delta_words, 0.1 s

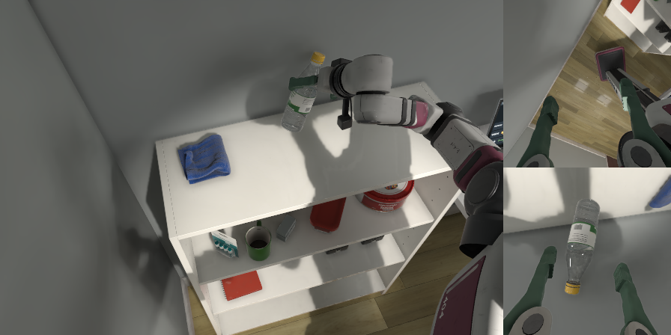R 121 587 662, -36 69 63, -92 -38 -10, 95. L -25 487 -78, 0 100 0, 43 0 90, 100. Camera 1802, -3 80 60, 100 4 0

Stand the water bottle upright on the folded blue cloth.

R right 9 down 1 away 7 cw 1 tipright 2 L left 1
